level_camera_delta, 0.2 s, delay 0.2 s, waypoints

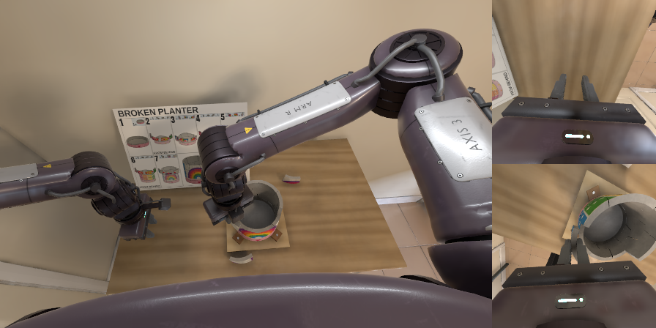R -40 554 204, 0 100 0, 85 0 53, 10. L -283 621 195, 0 100 0, 7 0 -100, 30. Base. Camera 702, 0 82 57, 100 0 0

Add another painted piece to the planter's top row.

R503500501499500499490 L500500500 B500500500
